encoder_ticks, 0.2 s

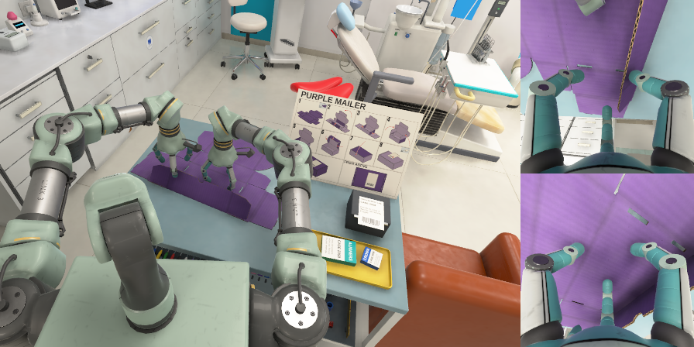R joints 95 9 -104 58 -108 97 42, 613 -57 17, 0 1 -100, -91 41 1, 76, tips 0 -46 147, 40 23 146, -40 23 147. L joints 102 15 -109 67 -106 92 -148, 627 103 64, 12 2 -99, -98 -18 -12, 74, tips 0 44 146, 39 -23 147, -39 -23 147. Torso joints 323. Base. Camera -175 -110 809, 72 -7 -69, -1 -100 9
3128,2145,860,2702,823,3154,2529,76,0,-46,147,40,23,146,-40,23,147,3211,2222,812,2812,836,3100,369,74,0,44,146,39,-23,147,-39,-23,147,323,0,0,2048

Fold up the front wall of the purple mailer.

3109,2147,858,2710,813,3133,2546,89,0,-46,147,47,27,149,-49,26,148,3240,2272,815,2905,835,3109,411,72,0,40,146,40,-23,147,-40,-23,147,323,0,0,2048
